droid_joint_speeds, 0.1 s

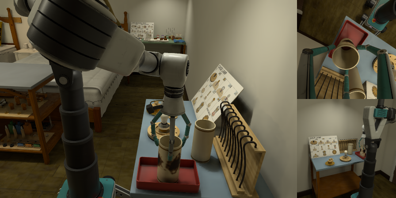R joints 79 61 -112 129 64 -70 -14, 413 -242 140, 0 0 -100, 4 100 0, 84, tips 0 -50 200, 40 24 199, -42 24 200. Torso joints 488. Base. Camera 338 -847 601, 0 91 -42, 100 2 2

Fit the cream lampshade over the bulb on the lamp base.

[0.00, 0.00, 0.00, 0.00, 0.00, 0.00, 0.00, 0.45, 0.000, 0.000, 0.000, 0.000, 0.000, 0.000, 0.000, 0.000, 0.000, 0.000, 0.000, 0.000, 0.00]
